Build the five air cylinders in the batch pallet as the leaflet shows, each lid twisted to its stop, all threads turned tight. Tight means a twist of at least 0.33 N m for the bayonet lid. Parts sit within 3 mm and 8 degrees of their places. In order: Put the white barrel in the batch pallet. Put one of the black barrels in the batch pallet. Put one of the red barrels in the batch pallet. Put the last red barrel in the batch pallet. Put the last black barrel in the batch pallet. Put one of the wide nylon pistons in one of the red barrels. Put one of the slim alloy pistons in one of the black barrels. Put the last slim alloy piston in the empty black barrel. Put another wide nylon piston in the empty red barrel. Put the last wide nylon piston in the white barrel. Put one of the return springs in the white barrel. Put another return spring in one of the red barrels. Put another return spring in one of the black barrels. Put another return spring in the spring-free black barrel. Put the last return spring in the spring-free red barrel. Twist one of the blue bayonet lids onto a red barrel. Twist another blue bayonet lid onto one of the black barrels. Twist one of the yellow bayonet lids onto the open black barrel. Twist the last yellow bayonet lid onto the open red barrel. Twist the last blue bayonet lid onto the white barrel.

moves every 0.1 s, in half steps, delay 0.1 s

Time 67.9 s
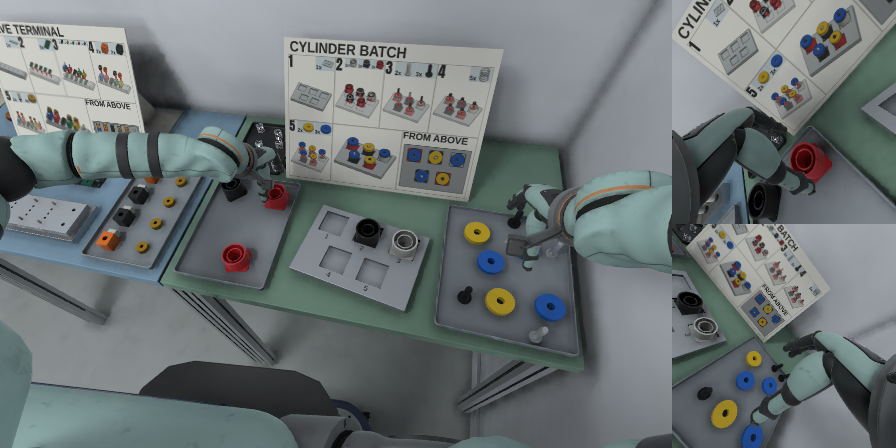C558 R559618315500600500511500599081t513490603i520589604m505590605e555521241 L455652373500600500470500405074t513505604i518420607m503417605e379587329

L497512499
hold
L498500497
hold
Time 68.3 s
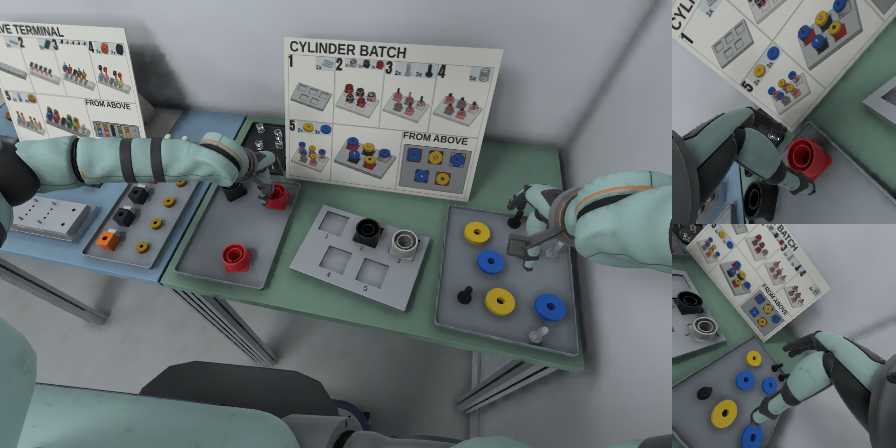C558 R559618315500600500511500599081t513490603i520589604m505590605e555521241 L455654373500600500470500405074t513505604i518420607m503417605e379588329

hold
hold
L497508499t500493500i500498498m500506500
L497520499t500488500i500504498m500511500
L499526498499500498500t499488500m500512500
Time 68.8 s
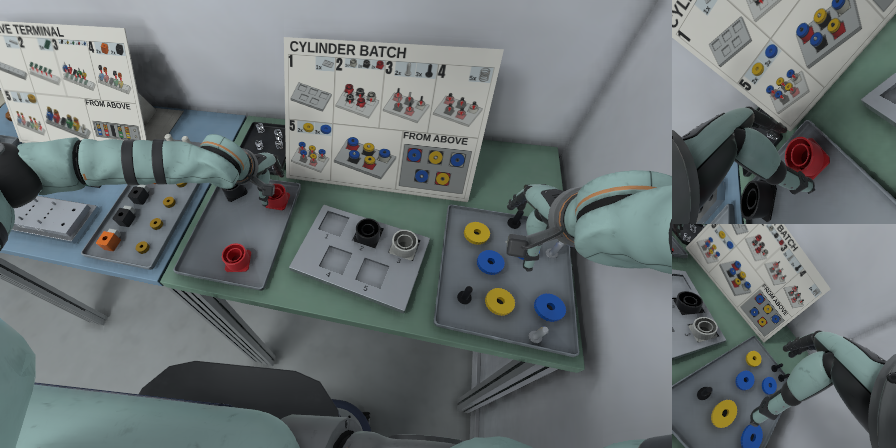C558 R559618315500600500511500599081t513490603i520589604m505590605e555521241 L455657373499600500470500405065t513499605i518421607m503422605e379590329

L499526498t499488500i500504498m500512500
L497520499t500488500i500506499m500512500
L496510497t500488500i500511500m500512500
L498502497t500502500i500512500m500499500
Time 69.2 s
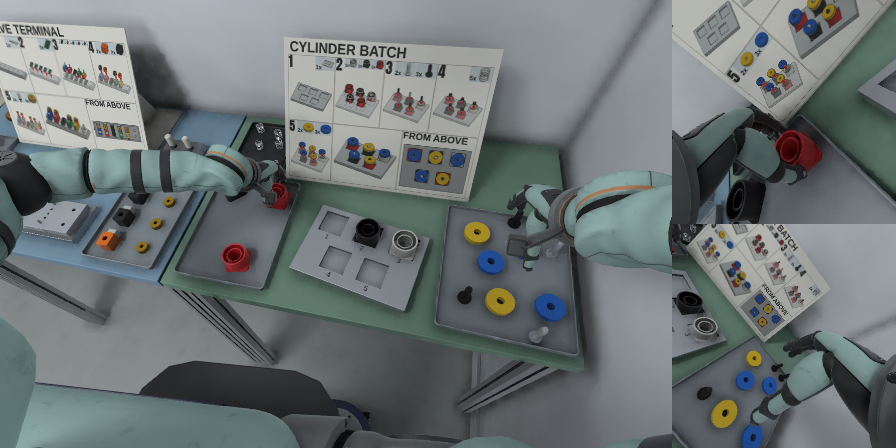C558 R559618315500600500511500599081t513490603i520589604m505590605e555521241 L455661373500600500470500405045t513488605i518428605m503433606e380593328

Lt500501499i500506500m500501499
Lt501485497i500507499m501505498
Lt503467491i500514497m501511497
L499494498t504458485i499522494m501514496
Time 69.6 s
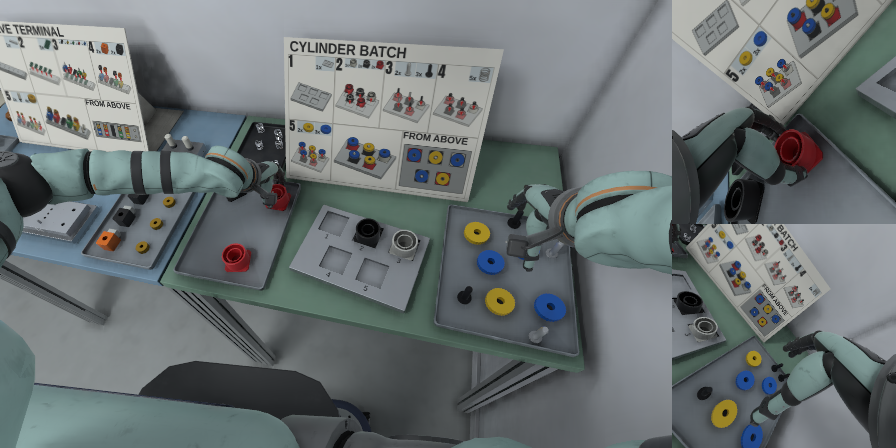C558 R559618315500600500511500599081t513490603i520589604m505590605e555521241 L455662373500600500470500405042t513488604i518432605m503435605e380593328

L502474495t504461486i499524494
L508454489t504461486i499526494m500516496
L528448468500502500500e516468507
L551450444500504500500
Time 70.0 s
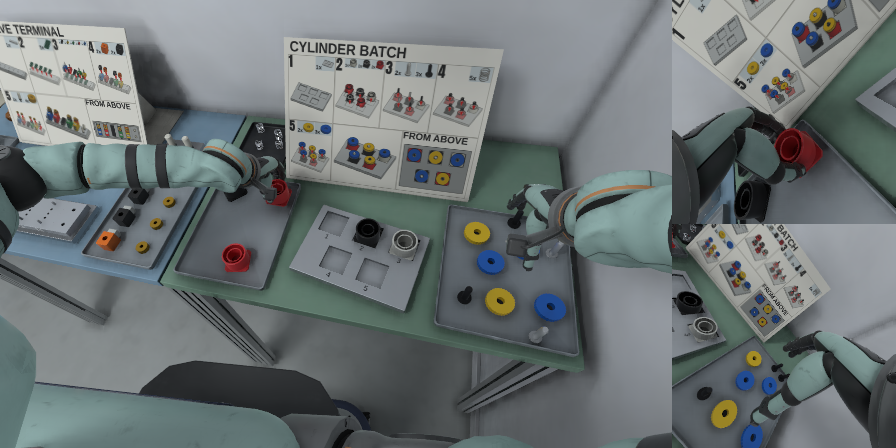C558 R558618315500600500511500599081t513490603i520589604m505590605e555521241 L458654370500600500469500405040t513487604i518433605m503436605e381589329

L567462431500506500500
L575476424500508500500
L576484423500508500500
L574490423500508500500
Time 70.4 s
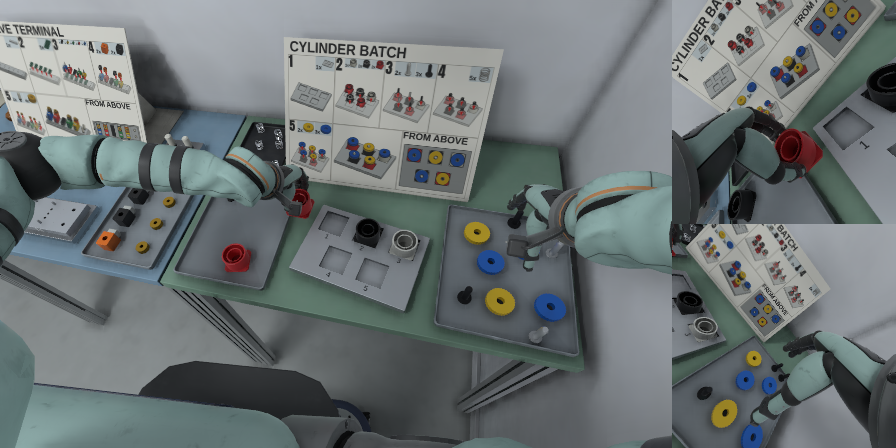C558 R559618315500600500511500599081t513490603i520589604m505590605e555521241 L472649356500600500465500406040t513487604i518433605m503436605e389587330

L574494423500508500500e573498496
L574496423500508500500
L574500423500508500500
L572504424499508498500
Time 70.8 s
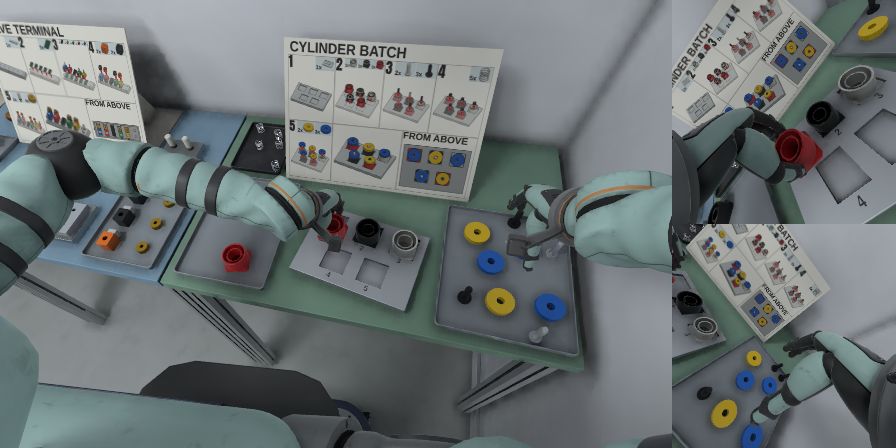C558 R559618315500600500511500599081t513490603i520589604m505590605e554521241 L491648337500600500459500409040t513487604i518433605m503436605e409587328

L566508429499506498500
L556512439500504500500
L537518459500504500500
L521520477
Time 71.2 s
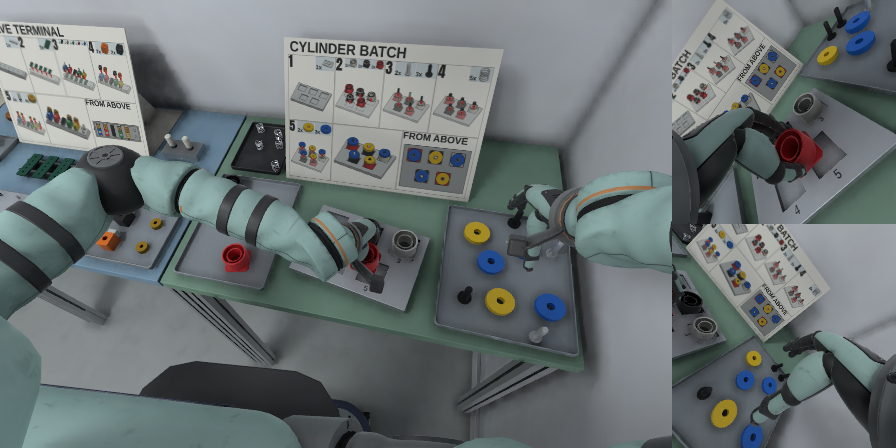C558 R559618315500600500511500599081t513490603i520589604m505590605e554521241 L504652325499600500455500411040t513487604i518433605m503436605e423590323

L508518489
L500514496
L496506497
hold
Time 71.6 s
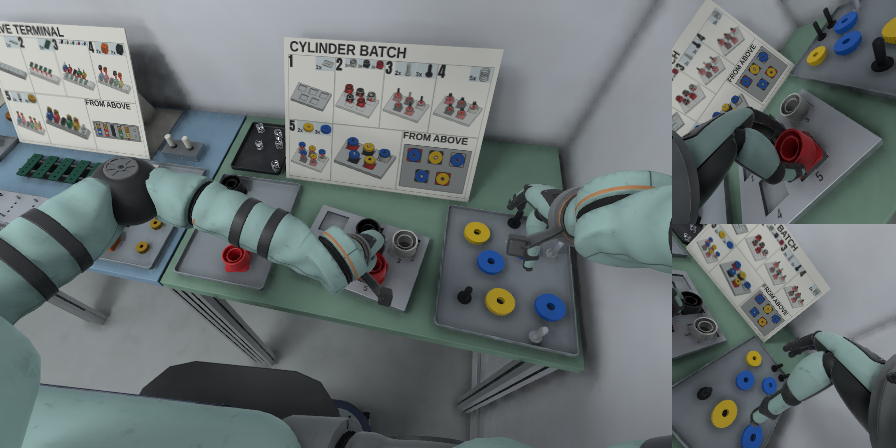C558 R559618315500600500511500599081t513490603i520589604m505590605e554521241 L505656323500600500455500411040t513487604i518433605m503436605e424593322

hold
L497498499
L497500499
L496502500502502499500
L496504500
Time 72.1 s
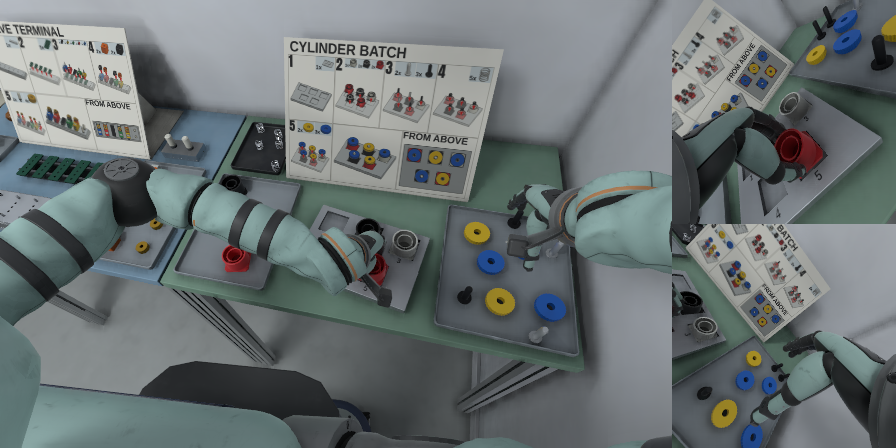C558 R559618315500600500511500599081t513490603i520589604m505590605e554521241 L505656323500600500454500411040t513487604i518433605m503436605e424594322

L497504499
L499506498
L499506498
L499504498
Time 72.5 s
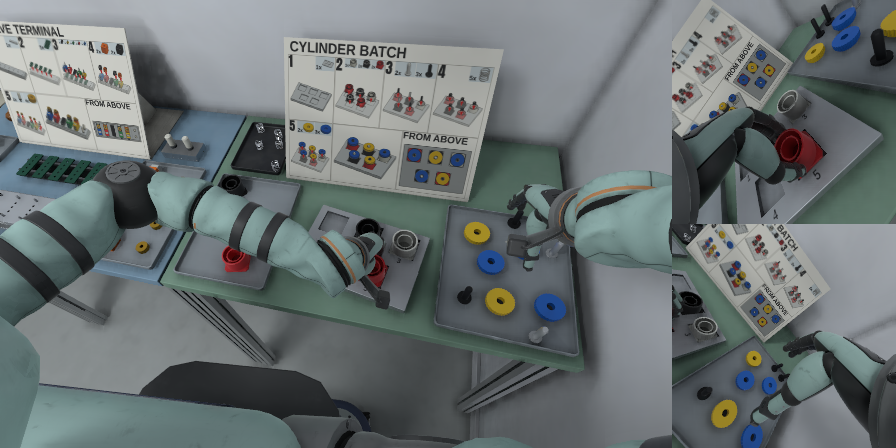C558 R559618315500600500511500599081t513490603i520589604m505590605e554521241 L505658324500600500454500411040t513487604i518433605m503436605e424595322

L496504497
L496506497
L496506497
hold
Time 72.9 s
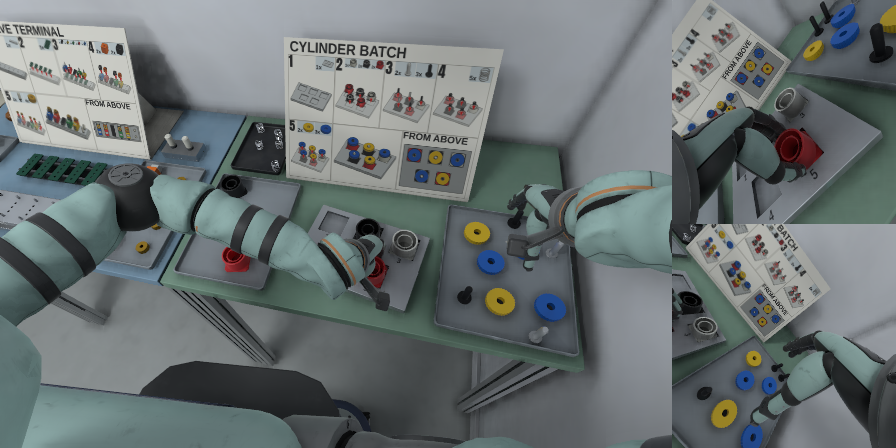C558 R559618315500600500511500599081t513490603i520589604m505590605e554521241 L505660324500600500454501411040t513487604i518433605m503436605e424596322

hold
Lt501478495i499513498m501508498
Lt500501500i500501500m500501500
Li500499500m500499500
Lt500501500i500499500m500499500
Lt500501500i500498500m500498500
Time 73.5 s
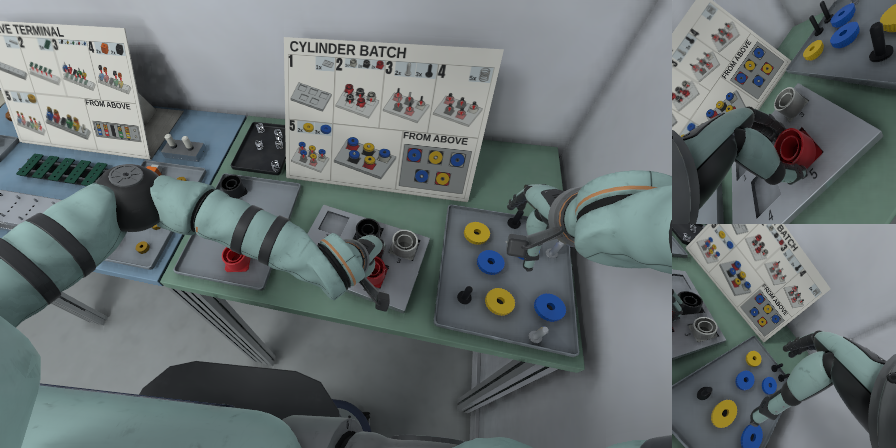C558 R559618315500600500511500599081t513490603i520589604m505590605e554521241 L505660324500600500454500411045t513489604i518430605m503434605e424596322

L499492498t500502500i500498500m500498500
L499474498t500509500i500492500m500492500
L495456498t500512500i500487500m500487500e498470508
L479450500500498500500t500514500i500485500m501485500
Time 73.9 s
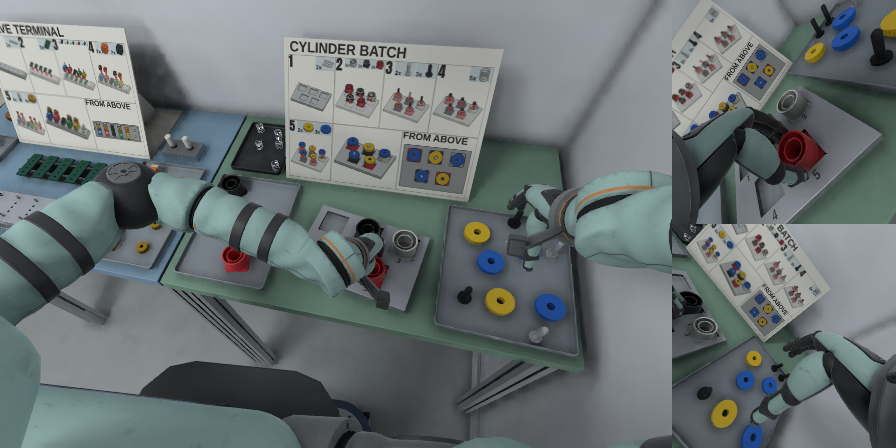C558 R559618315500600500511500599081t513490603i520589604m505590605e554521241 L505655324500600500454500411060t513497604i518422606m503426606e423593323

L459454504500494500500t500509500i499492500
L432464510500488500500t500504500i499499500
L412474514498484501500i500503500
L401482516498482501500i500502500
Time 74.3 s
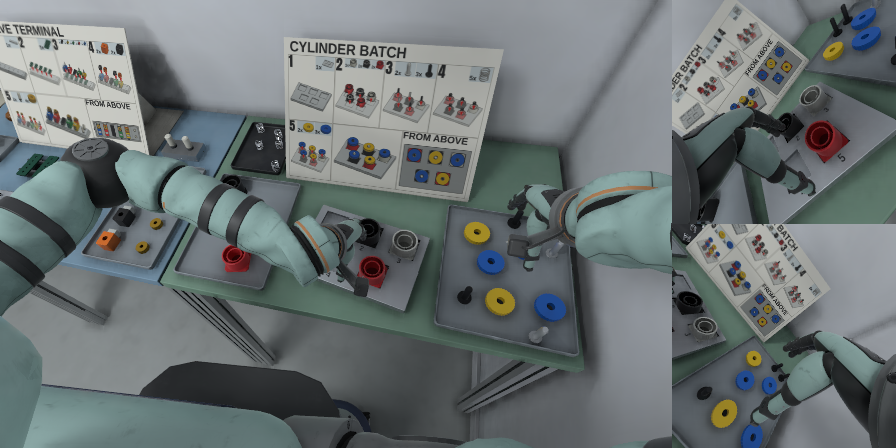C558 R559618315500600500511500599081t513490603i520589604m505590605e555521241 L494648325501600501460501408077t513505604i518415605m504416606e417588326

L399490515498480501500
L399494515499478503500
L399496515501478502500
L400498514501478502500
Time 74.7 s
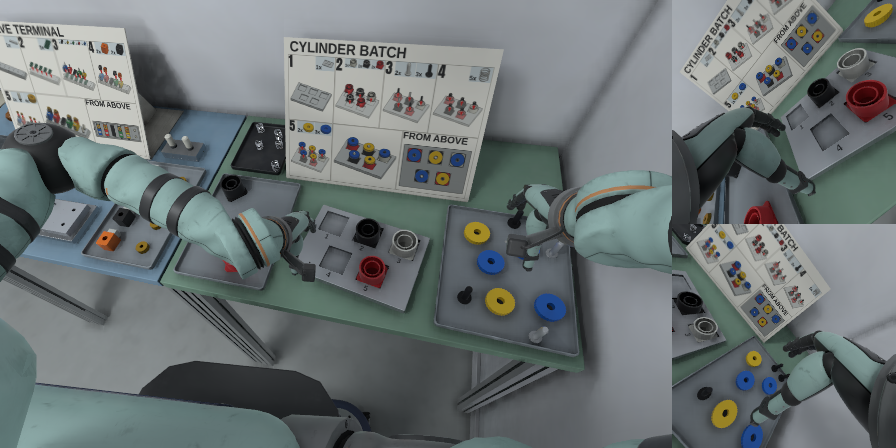C558 R559618315500600500511500599081t513490603i520589604m505590605e555521241 L469646329501600500476501403077t513505605i518416605m504416605e395583331

L399502515499478503500
L399506515498478501500
L403508515500480500500e423490488
L415512513501484502500
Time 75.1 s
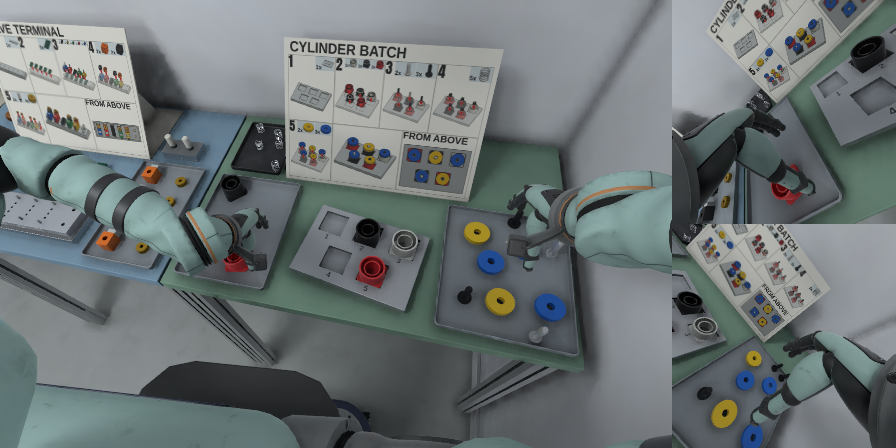C558 R559618315500600500511500599081t513490603i520589604m505590605e555521241 L451647332501600500490500401077t513505605i518416605m504416605e381582330

L432516510499488503500
L456520506
L476520502
L488516500500498500500
